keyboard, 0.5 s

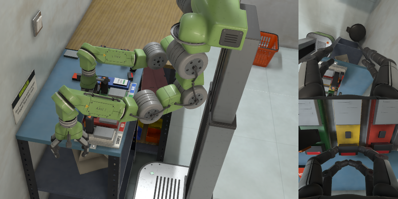R -176 1169 1273, 0 100 0, -14 0 -99, 40, tips 19 -28 146, 18 28 146, -18 6 140, -18 -6 140. L -194 1062 871, 0 100 0, -99 0 -13, 76, tips 18 46 146, 18 -46 147, -18 -46 147, -18 46 147. Base. Camera 1226, 6 67 74, 100 -9 0

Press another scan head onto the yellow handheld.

R> d2 f18 x15
